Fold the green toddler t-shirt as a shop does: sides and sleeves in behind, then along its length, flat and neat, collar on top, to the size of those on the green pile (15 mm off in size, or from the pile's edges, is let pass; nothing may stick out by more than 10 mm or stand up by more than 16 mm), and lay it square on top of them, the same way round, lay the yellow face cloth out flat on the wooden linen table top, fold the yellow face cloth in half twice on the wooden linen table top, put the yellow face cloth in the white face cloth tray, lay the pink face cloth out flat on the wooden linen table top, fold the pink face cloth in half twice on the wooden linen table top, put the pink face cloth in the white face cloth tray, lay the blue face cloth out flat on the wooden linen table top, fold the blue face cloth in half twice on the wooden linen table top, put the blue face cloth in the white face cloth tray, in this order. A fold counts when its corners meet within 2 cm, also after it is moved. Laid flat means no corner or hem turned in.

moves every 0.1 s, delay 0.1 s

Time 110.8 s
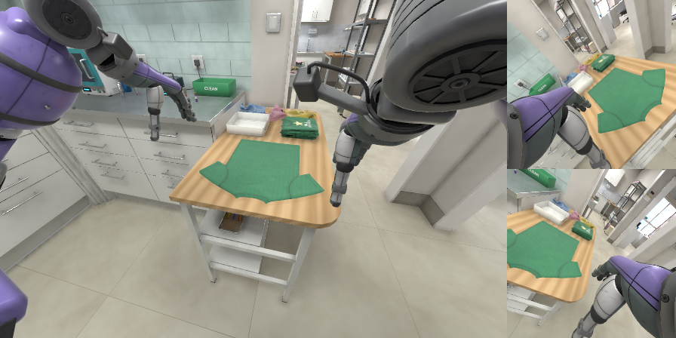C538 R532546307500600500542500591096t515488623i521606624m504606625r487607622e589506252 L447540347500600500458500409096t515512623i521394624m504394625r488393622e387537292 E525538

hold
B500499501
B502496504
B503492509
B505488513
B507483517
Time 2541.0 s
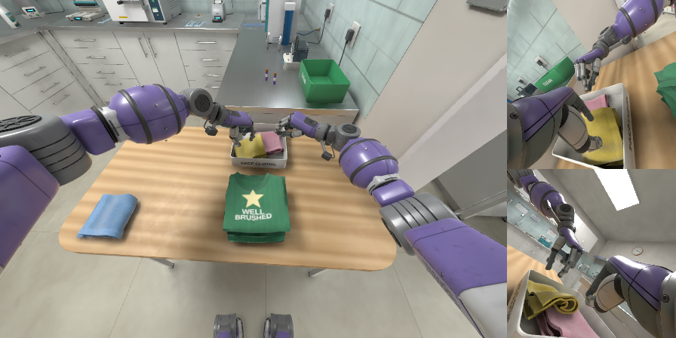C551 R518600375436567537442426534000t513541623i518552625m507544568r490541560e571576279 L487602365510599510412513454020t515478624i515429626m507456575r490460566e413544295 E500552

hold
L501500500500501502500
L504500501500503505500
L507500501499504507500
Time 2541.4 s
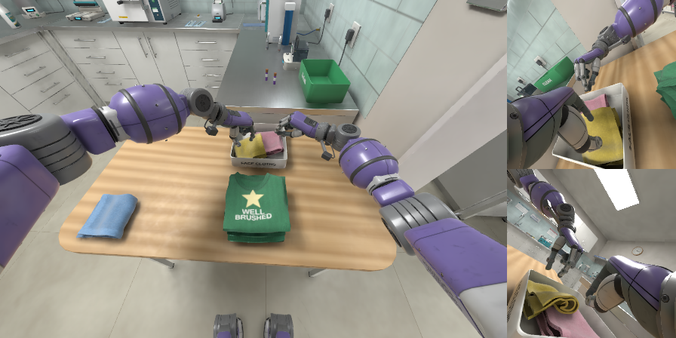C551 R518600375436567537442426534000t513541623i518552625m507544568r490541560e571576279 L487602365508599509412512455020t515478624i515429626m507456575r490460566e413544295 E500552

L508500500499504507500
L508500500499504507500
L507500499499504506500
L506500499499503506500
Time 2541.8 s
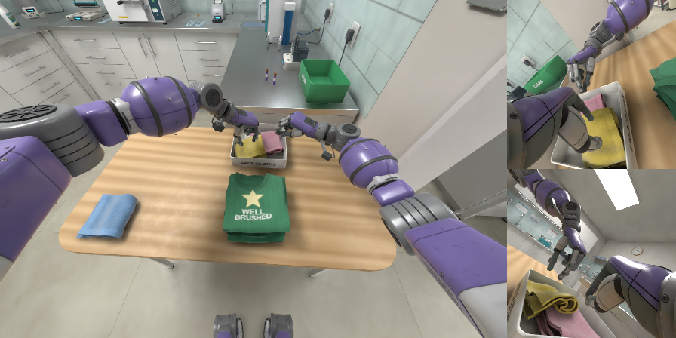C551 R518600375436567537442426534000t513541623i518552625m507544568r490541560e571576279 L490602365498600508408501460020t515478624i515429626m507456575r490460566e420542299 E500552

L507500499500503506500t500501500i499499500
L507500500500503505500
L507501500499503504500i500499500
L507501499499502505500
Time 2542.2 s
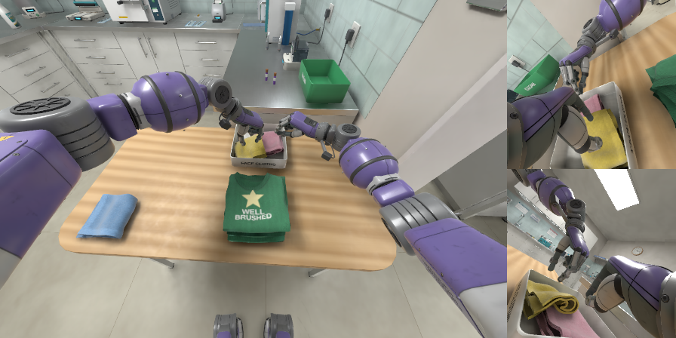C551 R518600375436567537442426534000t513541623i518552625m507544568r490541560e571576279 L492602364492599507407495464021t515478624i515428626m507456575r490460566e425540300 E500552

L507501499500502505500
L507501499500503505500
L506501499499503504500
L507500499499503504500
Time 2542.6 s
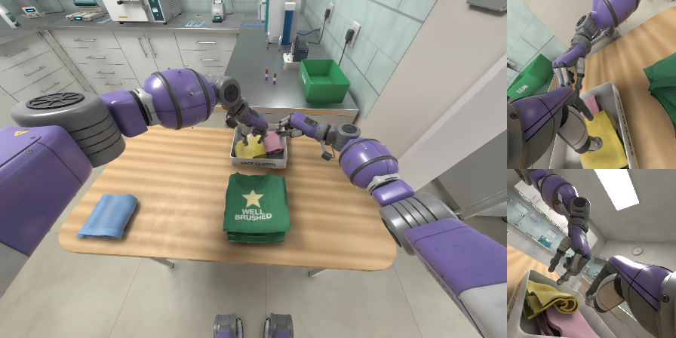C551 R518600375436567537442426534000t513541623i518552625m507544568r490541560e571576279 L494602364486599507406489467022t515478624i515428626m507456575r490460566e428539302 E500552

L507500499500502504500
L507501499500502504500
L506501498500502504500
L506501499499502504500
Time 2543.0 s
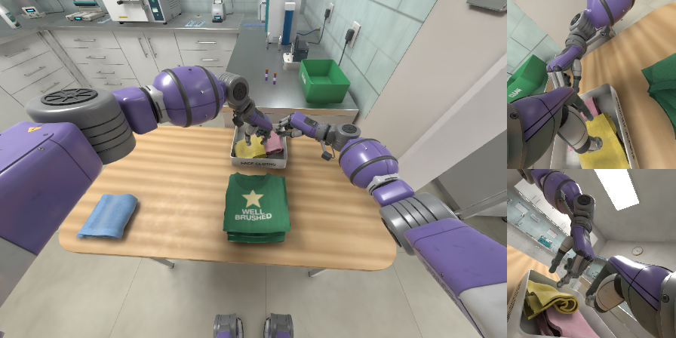C551 R518600375436567537442426534000t513541623i518552625m507544568r490541560e571576279 L497603363480598507406483471022t515478624i515428626m507456575r490460566e434538303 E500552

L507501499499502504500
L507501499500502504500
L507501499500502504500
L506501499500502503500
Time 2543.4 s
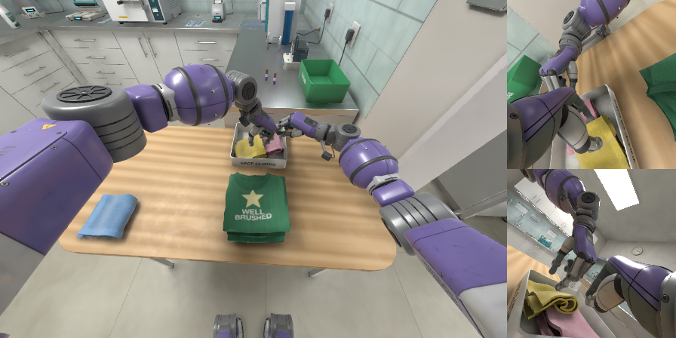C551 R518600375436567537442426534000t513541623i518552625m507544568r490541560e571576279 L499603363475597507406478473022t515478624i515428626m507456575r490460566e438538303 E500552

L505502498
L503504499500501501500
L503505499
L503505499
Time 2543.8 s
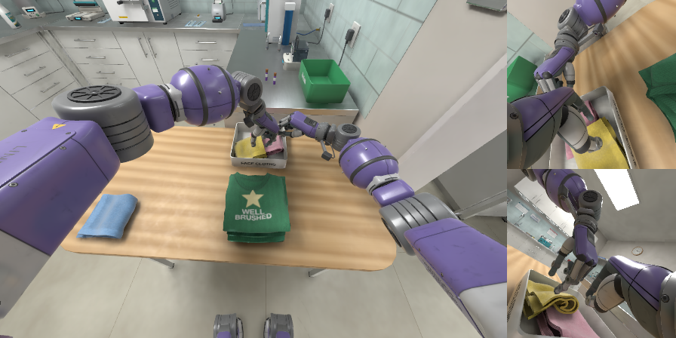C551 R518600375436567537442426534000t513541623i518552625m507544568r490541560e571576279 L501604363473596507406475475022t515478624i515428626m507456575r490460566e441538304 E500552

L503505498
L503506498
L504506499
L503505499
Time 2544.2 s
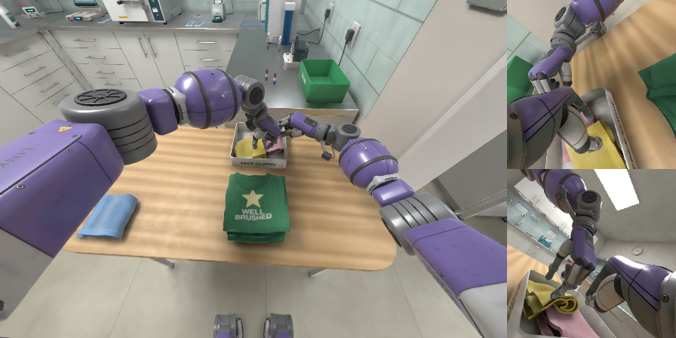C551 R518600375436567537442426534000t513541623i518552625m507544568r490541560e571576279 L503607362473596507406475475022t515478624i515428626m507456575r490460566e442540303 E500552

L503505499
L503505499
L504505499
L503505499e505499502
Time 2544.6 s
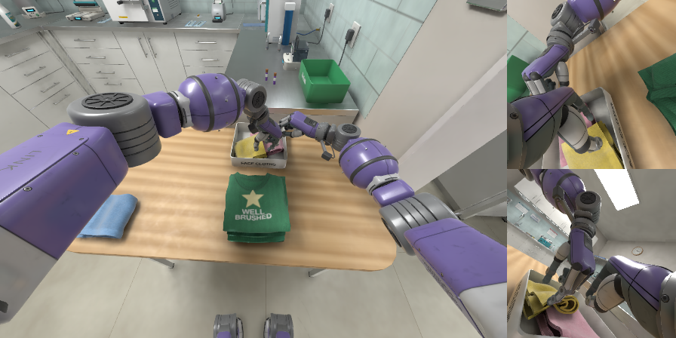C551 R518600375436567537442426534000t513541623i518552625m507544568r490541560e571576279 L504608362473596507406475475022t515478624i515428626m507456575r490460566e443540303 E500552

L503505499
L502505499500500501500
L501506499
L500506500
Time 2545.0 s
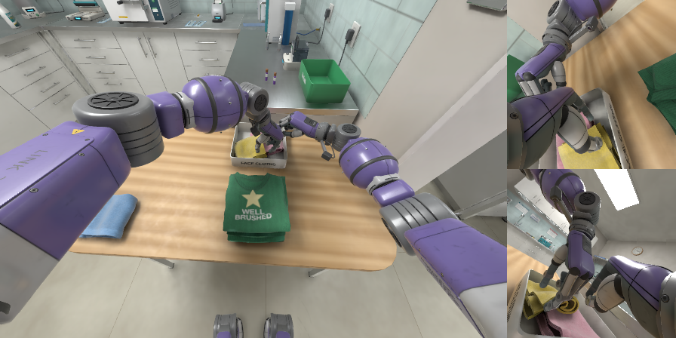C551 R518600375436567537442426534000t513541623i518552625m507544568r490541560e571576279 L505611361472596507407474475022t515478624i515428626m507456575r490460566e445541303 E500552

L499506500
L499506500
L499506500
Ri500498499 L500506500
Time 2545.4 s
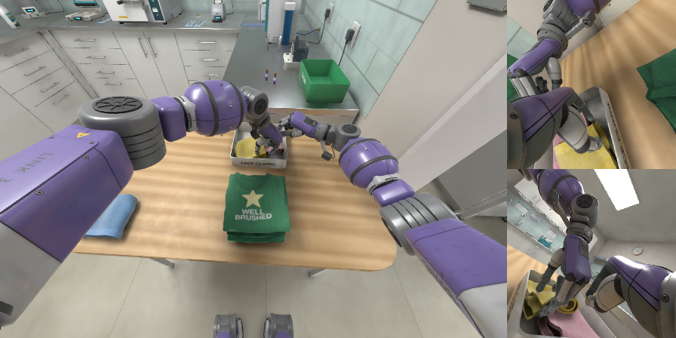C551 R518600375436567537442426534000t513541623i518552625m507544568r490541560e571576279 L504613361472596507407474475022t515478624i515428626m507456575r490460566e445542303 E500552

L500506500
Ri500498500 L499506500
L499506500
hold
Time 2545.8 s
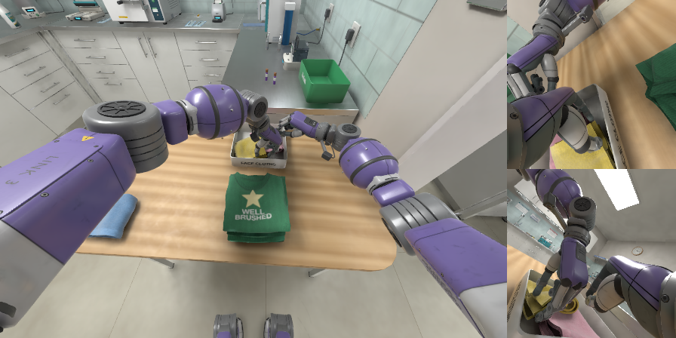C551 R518600375436567537442426534000t513541623i517553625m507544568r490541560e571576279 L504615361472596507407474475022t515478624i515428626m507456575r490460566e446543303 E500552

hold
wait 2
L500501501
L500502501
L500502500
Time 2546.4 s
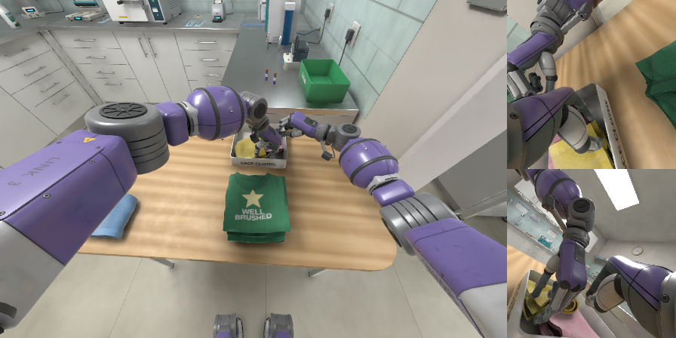C551 R518600375436567537442426534000t513541623i517552626m507544568r490541560e571576279 L504616361472596507407474475022t515478624i515428626m507456575r490460566e446544303 E500552

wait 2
Lt501497500i500503500
L499500500t501493499i501507499m500500497r500500498
Ri500497499 L498500500t500499500i500502500m499500500r500499500
L498500500t500496499i500505499m500500499
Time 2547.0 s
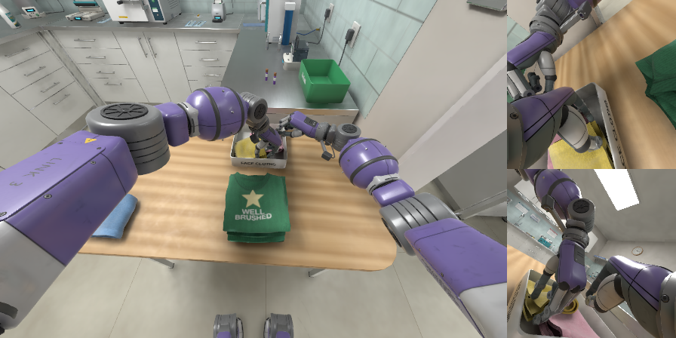C551 R518600375436567537442426534000t513541623i517552626m507544568r490541560e571576279 L504617361472596507407474475018t515476624i516431625m507456574r490460566e446544303 E500552

L498499499t500493498i500507498m500500497r500500497
Lr500500497
L498500500t500494499i500505499m500500497r500500497
L498500500m500500497r500500497
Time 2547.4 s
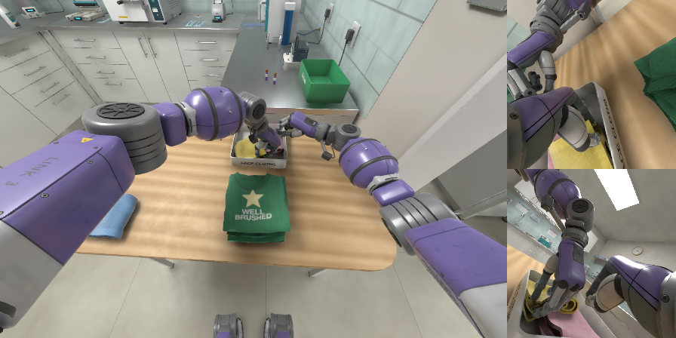C551 R518600375436567537442426534000t513541623i517552626m507544568r490541560e571576279 L503616361472596507407474475007t515469623i516438624m506456571r490459563e445544303 E500552

Li500502500m500500497
L498499499t500497500i500503500m500500497r500500497
Lm500500497r500499497
L498500500t500497500i500503500m500500497
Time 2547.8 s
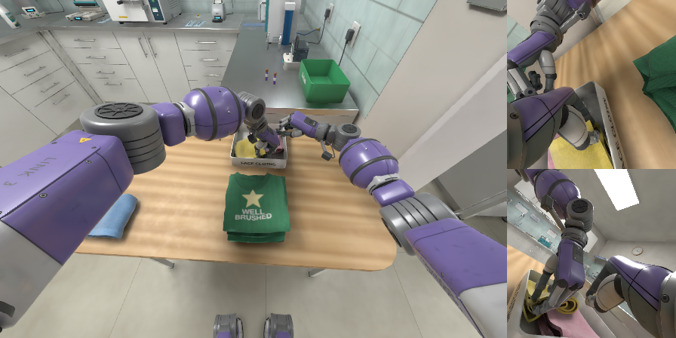C551 R518600375436567537442426534000t513541623i517552626m507544568r490541560e571576279 L502616361472596507407474475002t515466623i516441624m507456567r490459559e444544303 E500552

L498500500t500497500i500503500m500500497r500499498
Lt500497499i500503499m500499498r500499498
L498499499t500496499i500504499
Lm500499499r500499499
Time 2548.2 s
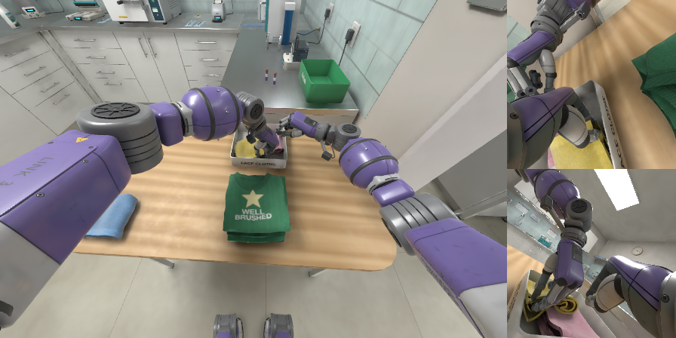C551 R518600375436567537442426534000t513541623i517552626m507544568r490541560e571576279 L502616361472596507407474475000t516464623i516443624m507456563r490458557e443544303 E500552

L498499499
hold
L498500500t500496500
hold
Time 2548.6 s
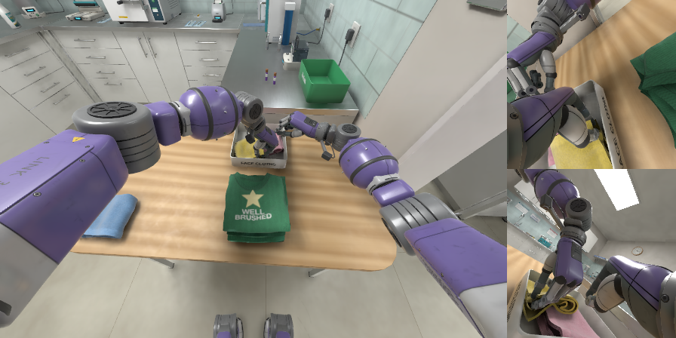C551 R518600375436567537442426534000t513541623i517552626m507544568r490541560e571576279 L501616360472596507407474475000t516463623i516443624m507455563r490457556e442544303 E500552

L499500500t500496499i500504499
Lt500496499i501505499
hold
Lt500496499
Ri501498499 Lt500495499
Li500505498
hold
Lt500495498i501506498
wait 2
L499498500500500497500
